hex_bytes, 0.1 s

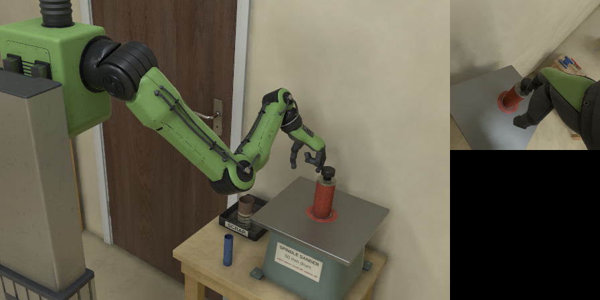R 269 671 1195, 0 100 0, 97 0 -24, 38, tips 15 7 124, 14 77 126, 7 43 74, -10 40 66. Base. Camera 1057, 2 46 89, 100 -4 0

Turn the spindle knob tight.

83585F80380080080094580080080080C817802800800800800800800800800800
